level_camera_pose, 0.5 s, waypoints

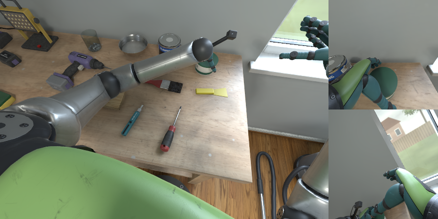R 357 262 371, -72 20 66, 57 -38 73, 96, tips 15 -12 123, 21 106 124, 4 106 125, -13 107 122, -28 104 102. L 204 485 543, 48 86 16, 20 7 -98, 96, tips 15 23 117, 21 -117 117, 4 -117 118, -13 -118 115, -28 -115 94. Camera 1434, 0 87 50, 100 0 0
R589566343428520566557462573096t500500500i500500500m500500500r500500500l500500500 L551621386548586516520507402096t500500500i500500500m500500500r500500500l500500500

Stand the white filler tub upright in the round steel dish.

L552626387t500499500m500501500r500501501
